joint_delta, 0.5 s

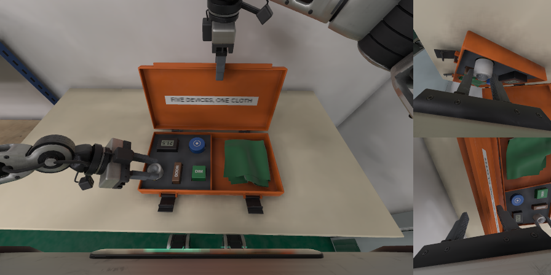R joints 96 13 -82 71 88 -97 -31, 526 -36 235, 10 0 -99, -99 2 -10, 63. L joints 49 81 -83 133 -92 30 -37, 298 153 61, 17 -69 -71, 97 24 0, 38. Torso joints 422. Base. Head 0 54. Camera 113 0 465, 59 0 -81, 0 -100 0

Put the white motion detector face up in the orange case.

R499501499501499501500500 L526489445484488477495490 T501 B500500500
